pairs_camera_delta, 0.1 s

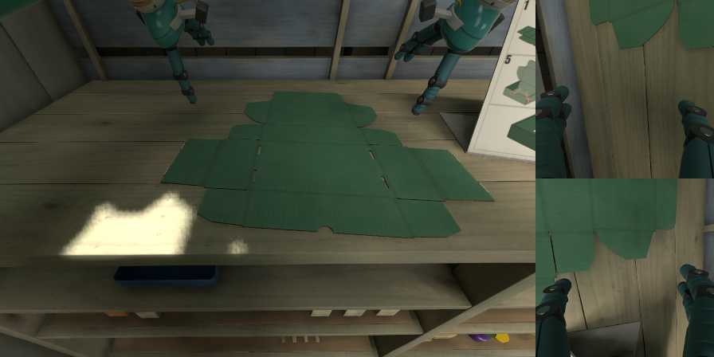R 299 -207 451, -16 38 91, 6 -92 39, 126, tips 0 -75 146, 12 74 147, -12 74 147. L -154 -247 483, 20 24 95, -14 97 -22, 126, tips 0 75 145, 12 -74 147, -12 -74 147. Base. Head 0 42. Camera 1041, 0 -74 -67

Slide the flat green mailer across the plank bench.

R: position x=+0 y=+0 z=+0 thumb thumb_x=+0 thumb_y=+0 thumb_z=+0 index index_x=+0 index_y=+0 index_z=+0 middle middle_x=+0 middle_y=+0 middle_z=+0 | L: position x=+7 y=+10 z=-2 rotation rx=-5.5 ry=-1.1 rz=-7.0 thumb thumb_x=+0 thumb_y=+0 thumb_z=+0 | base forward=+0 left=+0 turn_left=+0.0
